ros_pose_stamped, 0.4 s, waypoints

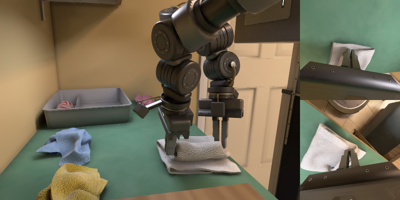R 338 163 46, 3 21 -98, -78 62 11, 8. L 483 171 45, 0 -26 -97, 2 -97 26, 4. Base. Camera 617 674 301, -16 -96 -24, -99 16 0
right_pose: {position: {x: 0.3376, y: 0.1628, z: 0.0462}, orientation: {x: -0.430, y: 0.897, z: 0.089, w: 0.061}}
right_gripper: {position: 0.0078}
left_pose: {position: {x: 0.4826, y: 0.1713, z: 0.0452}, orientation: {x: 0.991, y: 0.011, z: 0.000, w: 0.130}}
left_gripper: {position: 0.0036}
base: {forward: 0.0000, left: 0.0000, turn_left: 0.000}

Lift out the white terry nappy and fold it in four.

right_pose: {position: {x: 0.3375, y: 0.1612, z: 0.0466}, orientation: {x: -0.430, y: 0.896, z: 0.089, w: 0.061}}
right_gripper: {position: 0.0082}
left_pose: {position: {x: 0.4832, y: 0.1644, z: 0.0481}, orientation: {x: 0.991, y: 0.011, z: -0.001, w: 0.136}}
left_gripper: {position: 0.0000}
